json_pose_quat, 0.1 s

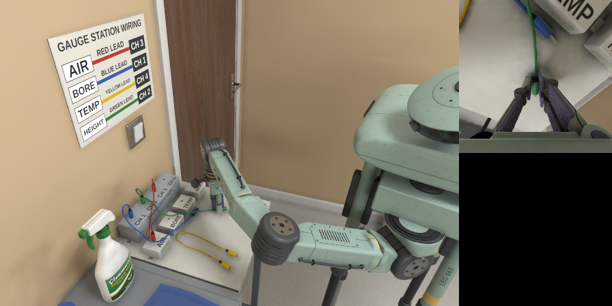R 264 -564 20, -4 4 -100, -67 -74 -1, 12. Base. Camera 933 -78 780, -70 -46 -54, -55 83 0
{"arm": {"position": [0.264, -0.564, 0.020], "rotation": [0.013, -0.934, 0.357, 0.024], "gripper": 0.012}, "base": [0.000, 0.000, 0.000]}

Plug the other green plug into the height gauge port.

{"arm": {"position": [0.260, -0.565, 0.027], "gripper": 0.000}}
